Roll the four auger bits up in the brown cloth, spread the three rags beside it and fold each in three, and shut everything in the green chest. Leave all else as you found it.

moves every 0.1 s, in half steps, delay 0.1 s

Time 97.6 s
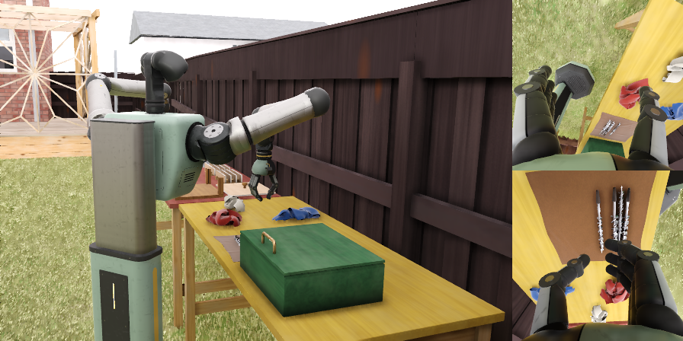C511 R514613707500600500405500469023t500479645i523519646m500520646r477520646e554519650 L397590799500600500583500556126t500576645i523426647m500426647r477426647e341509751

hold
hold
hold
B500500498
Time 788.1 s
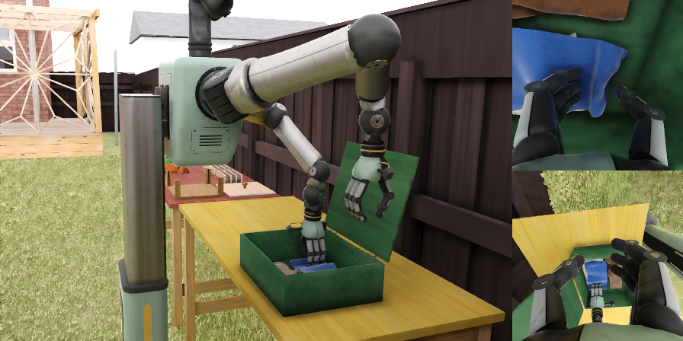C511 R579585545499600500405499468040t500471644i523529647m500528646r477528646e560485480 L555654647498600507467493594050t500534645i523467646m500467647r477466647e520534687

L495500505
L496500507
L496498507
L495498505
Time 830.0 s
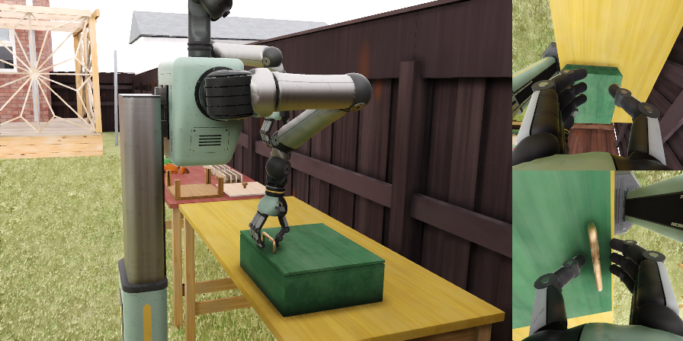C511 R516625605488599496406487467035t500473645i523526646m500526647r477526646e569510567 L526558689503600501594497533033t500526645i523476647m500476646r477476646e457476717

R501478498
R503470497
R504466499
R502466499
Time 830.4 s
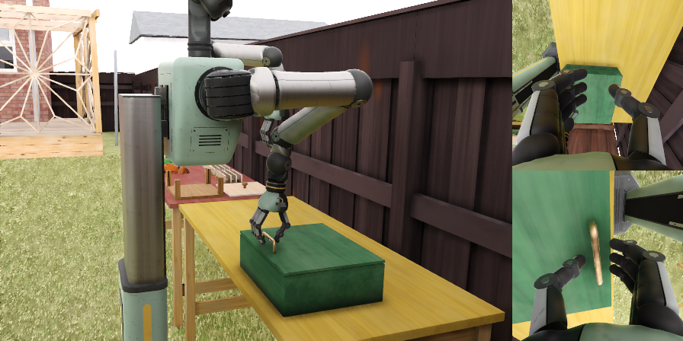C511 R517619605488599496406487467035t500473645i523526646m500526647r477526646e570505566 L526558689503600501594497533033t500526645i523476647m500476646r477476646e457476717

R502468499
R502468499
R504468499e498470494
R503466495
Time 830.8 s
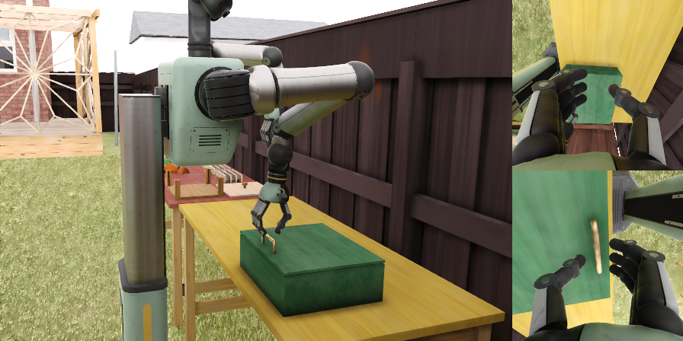C511 R518613605488599496406487467035t500473645i523526646m500526647r477526646e570500564 L526558689503600501594497533033t500526645i523476647m500476646r477476646e457476717

R502464493
R501464489
R503466489
R503464487
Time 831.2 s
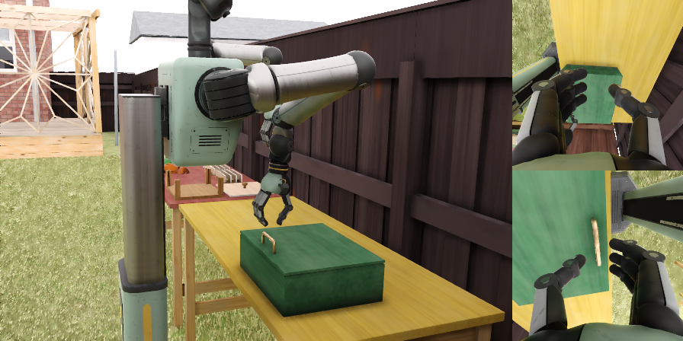C511 R519606604488599496406487467035t500473645i523526646m500526647r477526646e570494561 L526558689503600501594497533033t500526645i523476647m500476646r477476646e457476717

R503464489
R501464489
R503466489
R503466489
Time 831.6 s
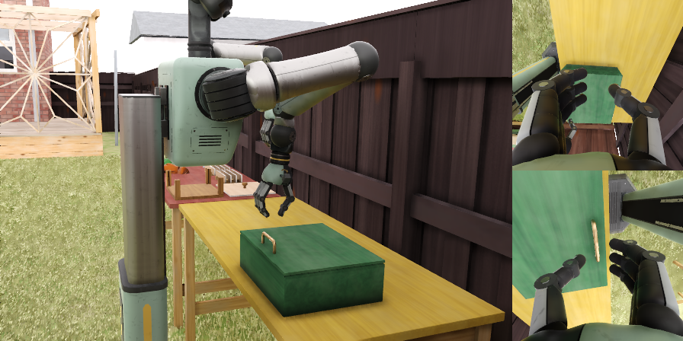C511 R520598602488599496406487467035t500473645i523526646m500526647r477526646e570489556 L526558689503600501594497533033t500526645i523476647m500476646r477476646e457476717

R503464487
R501464489
R503464489
R502474491e498476484
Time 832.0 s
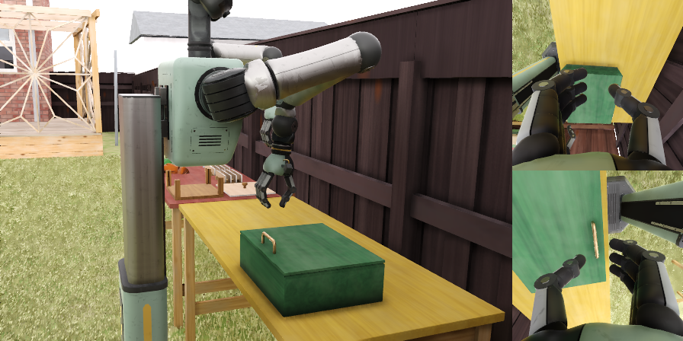C511 R521591600488599496406487467035t500473645i523526646m500526647r477526646e570483552 L526558689503600501594497533033t500526645i523476647m500476646r477476646e457476717

R500488494
hold
hold
hold
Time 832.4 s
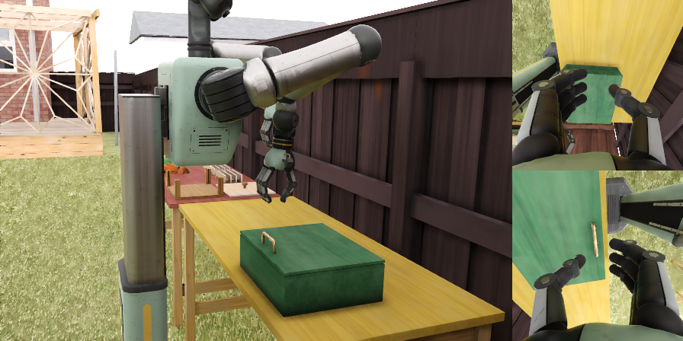C511 R521589599488599496406487467035t500473645i523526646m500526647r477526646e570482551 L526558689503600501594497533033t500526645i523476647m500476646r477476646e457476717

hold
R497498497
hold
hold
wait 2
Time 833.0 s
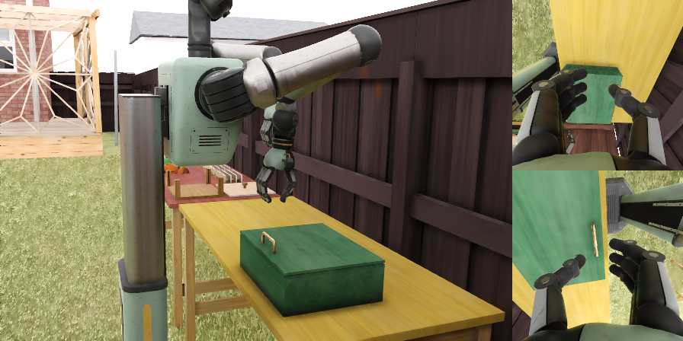C511 R521589599488599496406487467035t500473645i523526646m500526647r477526646e570482551 L526558689503600501594497533033t500526645i523476647m500476646r477476646e457476717

hold
hold
hold
hold
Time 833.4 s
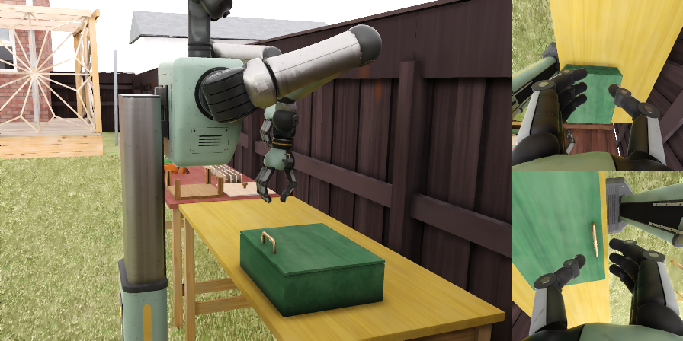C511 R521589599488599496406487467035t500473645i523526646m500526647r477526646e570482551 L526558689503600501594497533033t500526645i523476647m500476646r477476646e457476717

hold
hold
hold
hold
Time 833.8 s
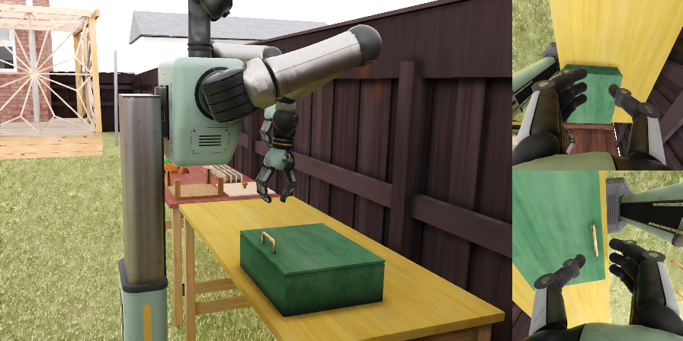C511 R521589599488599496406487467035t500473645i523526646m500526647r477526646e570482551 L526558689503600501594497533033t500526645i523476647m500476646r477476646e457476717

done
